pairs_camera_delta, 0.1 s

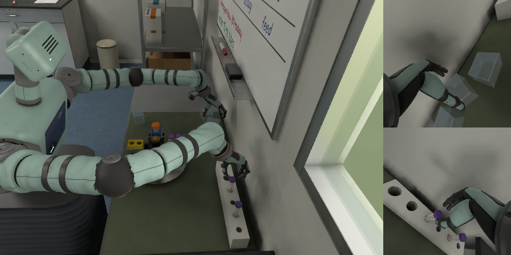R 138 155 874, -4 79 61, 100 -1 8, 32, tips 12 17 105, 18 61 106, 3 62 105. L 103 -52 1244, -4 79 61, -97 -18 17, 80, tips 12 7 104, 18 -86 105, 3 -85 105. Base. Camera 801, 4 -79 -61

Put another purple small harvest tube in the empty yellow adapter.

R: position x=-1 y=+13 z=+9 rotation rx=-0.5 ry=+0.0 rz=+0.0 grip=-11 thumb thumb_x=+0 thumb_y=+5 thumb_z=+0 index index_x=-1 index_y=-6 index_z=+0 middle middle_x=+0 middle_y=-4 middle_z=+0 | L: position x=+0 y=+0 z=+0 grip=-1 thumb thumb_x=+0 thumb_y=+0 thumb_z=+0 index index_x=+0 index_y=+0 index_z=+0 middle middle_x=+0 middle_y=+0 middle_z=+0 | base forward=+0 left=+0 turn_left=+0.0
